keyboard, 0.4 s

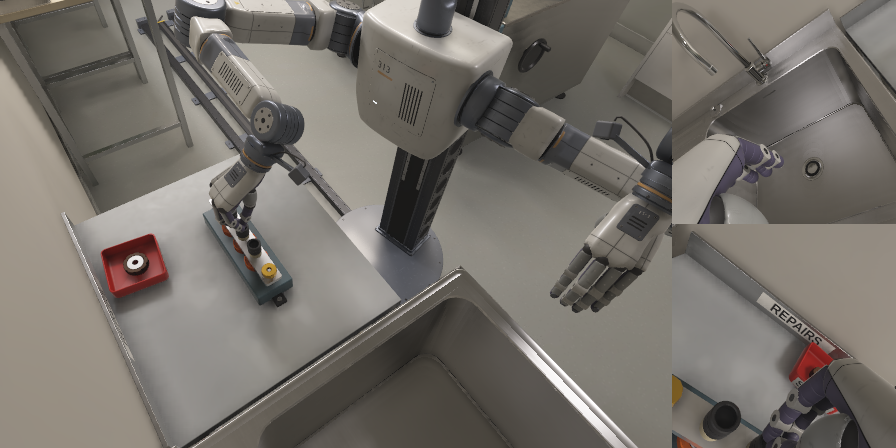R -153 709 502, -1 100 -3, -82 -2 -57, 0, tips 15 42 124, 23 49 124, 6 47 123, -10 43 56, -22 41 51. L 396 562 332, 0 100 0, 67 0 74, 96, tips 15 12 123, 21 -106 124, 4 -106 125, -13 -107 122, -28 -104 102. Base. Camera 1673, 4 81 58, 100 -5 0

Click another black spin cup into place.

R> d8 r31 s11 thumb 0 -11 4 index 2 5 1 middle 0 6 2 ring -1 -2 3 little 1 -1 2
